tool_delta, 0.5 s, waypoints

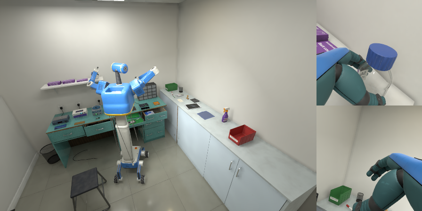R -222 652 2167, 17 62 77, 71 -62 34, 65, tips 15 7 124, 21 87 126, 4 86 126. L -1104 602 2351, 6 57 82, 100 0 -8, 61, tips 15 -9 124, 20 -84 125, 4 -85 125. Base. Camera 2043, -2 47 88, 100 4 0

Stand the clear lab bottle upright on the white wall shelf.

R499500500500500500499t500500500i500500500m500501500 L491499505500500500485t503455488i500530494m501517496 B500500500
